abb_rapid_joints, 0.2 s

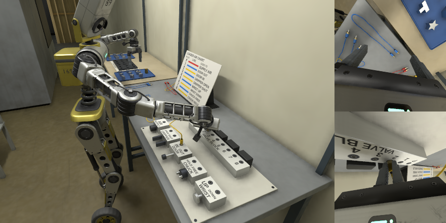R joints 67 51 -75 49 124 -63 -78, 592 -350 948, 35 60 -72, -86 50 -1, 11. L joints 108 106 -95 125 93 -103 -21, 259 440 1067, 0 0 -100, 64 77 0, 110. Torso joints 476. Base. Camera 282 -1121 1491, 12 86 -49, 99 -14 0
T_ROB_R: MoveAbsJ [67.4,50.8,-74.9,49.0,124.5,-62.9,-77.7], vmax, fine, tool0;
T_ROB_R: g_MoveTo 11.1;
T_ROB_L: MoveAbsJ [108.1,106.3,-94.6,125.0,93.2,-103.3,-20.6], vmax, fine, tool0;
T_ROB_L: g_MoveTo 110.0;
Set_torso [475.8];
Set_base [0.0,0.0,0.0];

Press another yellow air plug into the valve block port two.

T_ROB_R: MoveAbsJ [67.0,49.6,-75.3,47.3,124.0,-62.9,-78.2], vmax, fine, tool0;
T_ROB_R: g_MoveTo 0.0;
T_ROB_L: MoveAbsJ [108.1,105.8,-94.6,124.8,93.3,-103.4,-20.2], vmax, fine, tool0;
